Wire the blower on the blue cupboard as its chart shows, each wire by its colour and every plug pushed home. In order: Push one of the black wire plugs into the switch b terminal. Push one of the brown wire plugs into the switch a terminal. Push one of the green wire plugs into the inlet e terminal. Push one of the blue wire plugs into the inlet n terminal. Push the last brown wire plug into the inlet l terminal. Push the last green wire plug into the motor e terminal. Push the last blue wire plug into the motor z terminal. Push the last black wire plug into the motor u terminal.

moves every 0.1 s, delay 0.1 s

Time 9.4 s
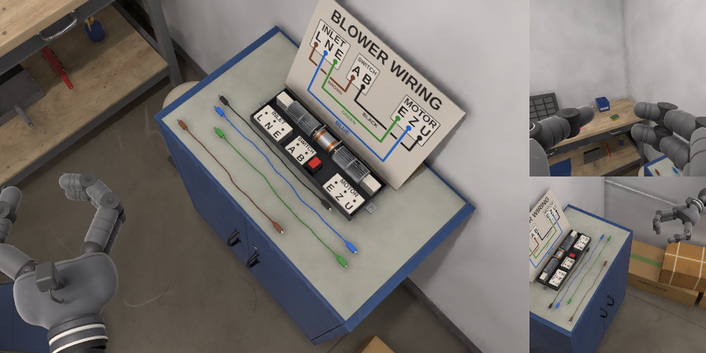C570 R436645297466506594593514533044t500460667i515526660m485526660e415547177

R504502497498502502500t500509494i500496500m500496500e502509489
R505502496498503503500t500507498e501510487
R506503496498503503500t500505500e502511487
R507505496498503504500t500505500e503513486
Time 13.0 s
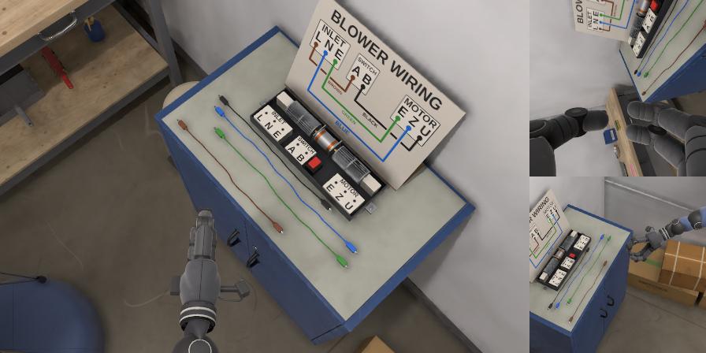C570 R476729310498536593483592465021t500477658i515521660m485521660e437638142

R491525527492503514500
R491523527492502513500
R490522527491502512500
R490519526491502511500e518518525
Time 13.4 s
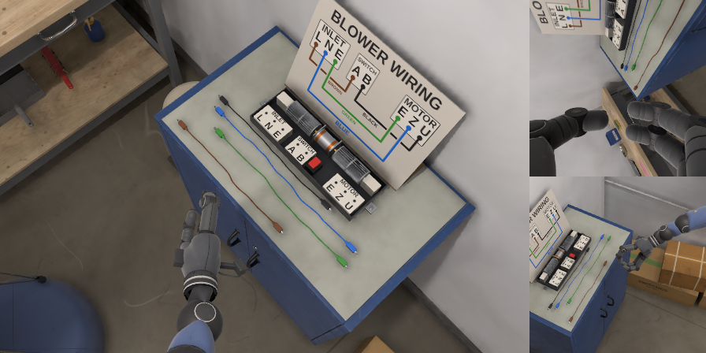C570 R473740321493544589463582456021t500477658i515521660m485521660e444648151

R489517526490502510500e518513527
R489516527490502510500
R488518530488503510500
R489514528489503509500
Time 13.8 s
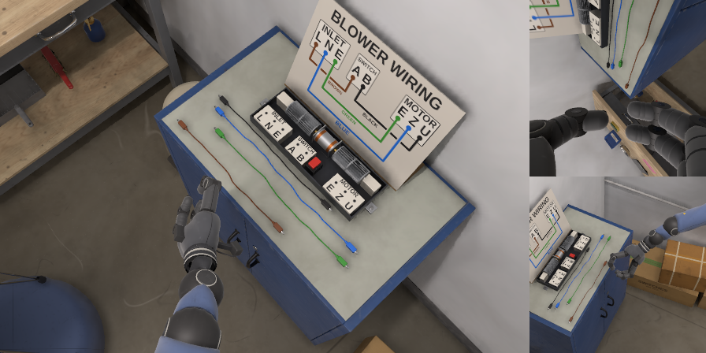C570 R469748332488553584451570448021t500477658i515521660m485521660e451655161

R491511521490502507500e515504529
R491508521490502506500e515502530
R493506521490502505500e515501532
R493507518490503505500e513503530
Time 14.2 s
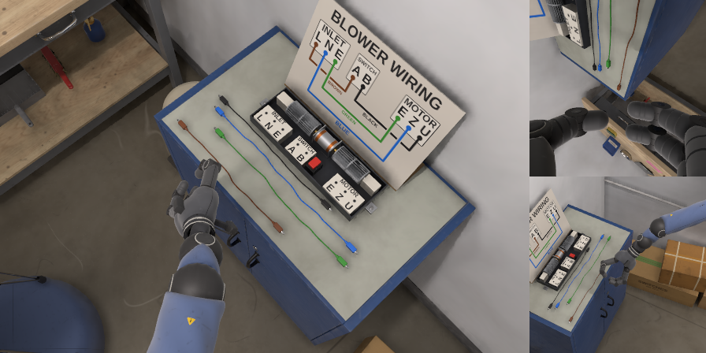C570 R466753341484563576442557442021t500477658i515521660m485521660e458658174

R494504517490503504500e512498528
R494503516490503503500e512499531
R496501516491502502500e511495529
R496501513491503501500
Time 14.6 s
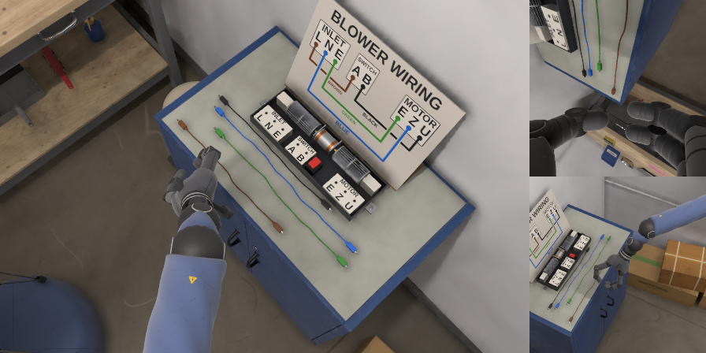C570 R465756348483571568436545437021t500477658i515521660m485521660e463658186

R497499512491503501500
R498498511492503500500e508494526
R499497510492503500500e507493524
R500496509493503500500e507492525
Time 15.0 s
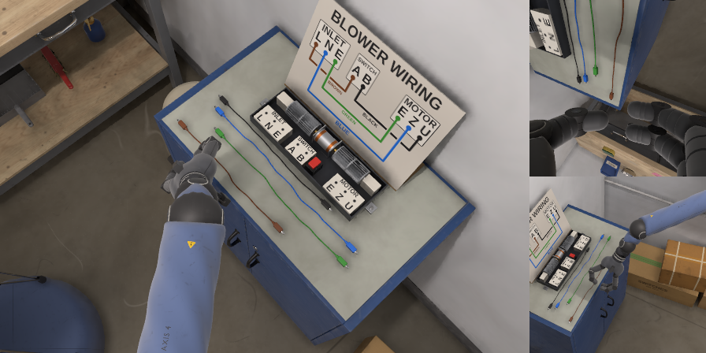C570 R465756353484578560433536435021t500477658i515521660m485521660e467656196

R500497508493503499500e506492522
R500496508494502499500e505491520
R500495506494502499500
R501494506494502499500
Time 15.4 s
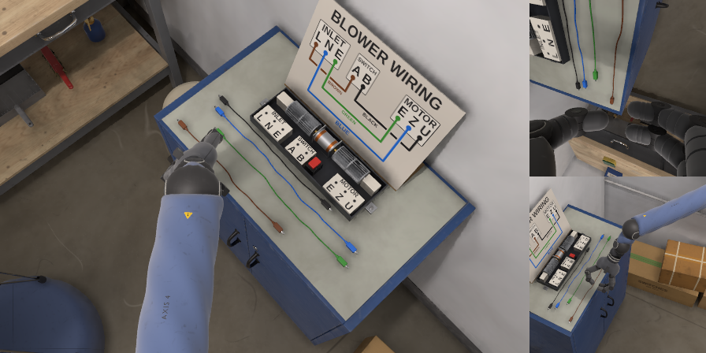C570 R465756356486583553431531435021t500477658i515521660m485521660e470652205

R501495504495503499500
R501496504496503499500e503495515
R501496503496502498500e502493512
R500495503497501498500e502494511
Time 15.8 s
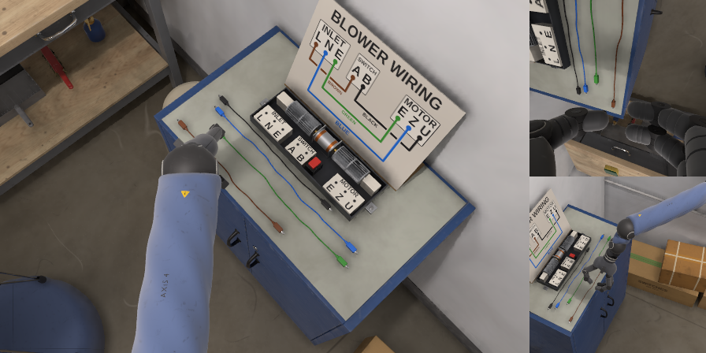C570 R467755358489587548428527436021t500477658i515521660m485521660e471649211

R499496502497501499500e501497508
R500495502e501495507
R500496502498501499500e501498507
Re501499505
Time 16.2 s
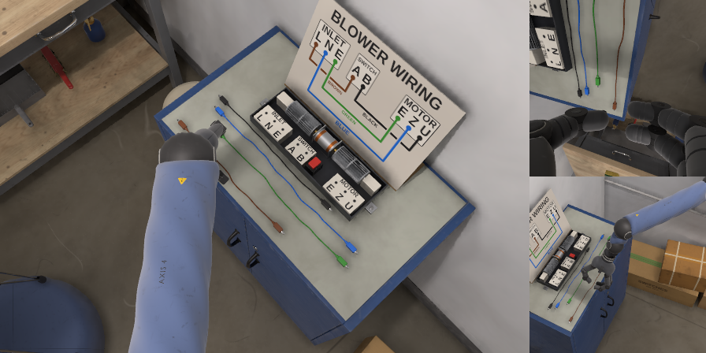C570 R467753358491589545428526436021t500477658i515521660m485521660e472647215

hold
hold
hold
R501500506498500499500
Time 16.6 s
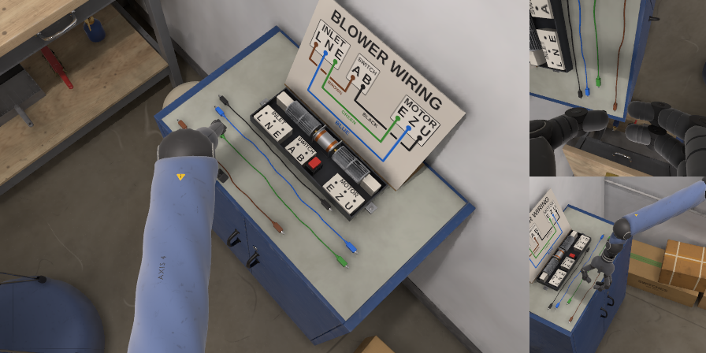C570 R467753359492589545428525436021t500477658i515521660m485521660e472646216

R504503513497500498500
R509507525494500497500
R513510533492500497500
R516512541490499496500
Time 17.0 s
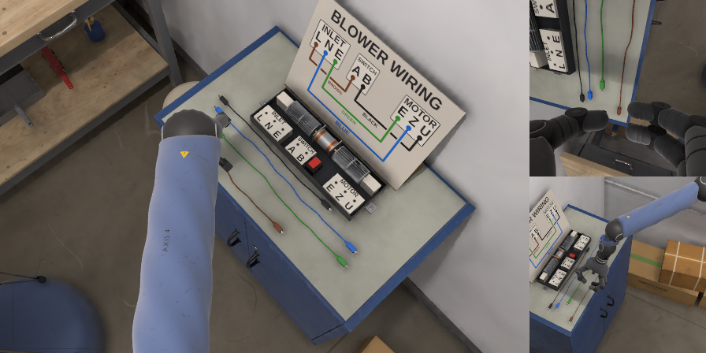C570 R471756365494592539429523434021t500477658i515521660m485521660e473646225

R518514544488499495500
R517516543487499495500
R516517541487499496500
R515520538488499496500
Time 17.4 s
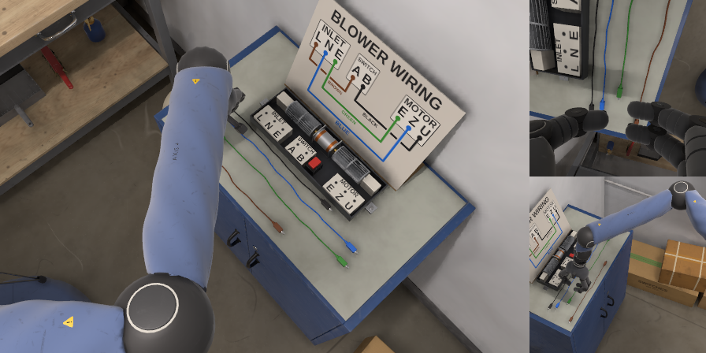C570 R479763382497597523431515429021t500477658i515521660m485521660e472646255

R515523536489499497500
R513526532489500497500
R510529527490500497500
R507530521492499497500
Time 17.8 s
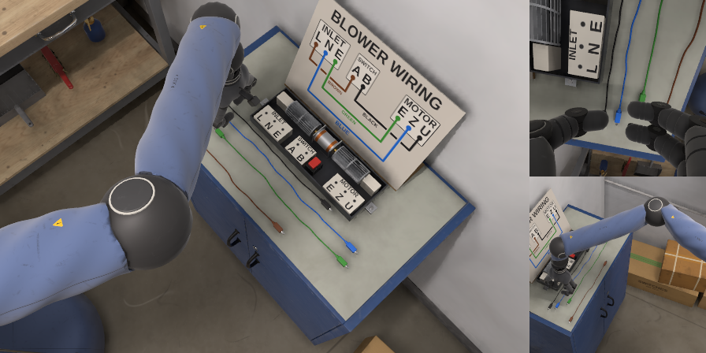C570 R486774397498600508432504427021t500477658i515521660m485521660e464649287

R504528512495499498500
R501523504497500499500
R500516499
R499510499499500499500
